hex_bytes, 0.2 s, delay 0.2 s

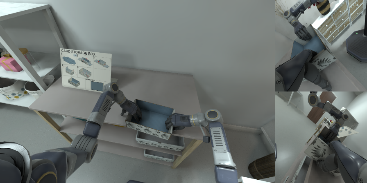R 194 642 324, -29 95 10, -93 -31 20, 6, tips 16 36 123, 21 58 124, 4 56 124, -12 55 121, -28 59 109. L -45 646 403, -2 100 3, -94 -2 35, 96, tips 15 12 123, 21 -105 125, 2 -108 125, -13 -107 121, -28 -104 102. Base. Camera 1464, 0 71 70, 100 0 0

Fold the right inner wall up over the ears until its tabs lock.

80080E7E5811800808FFF8008008008008008008008008008008008008008008007FE7DD78C800800800000800800800800800800800800800800800800800800800800800800
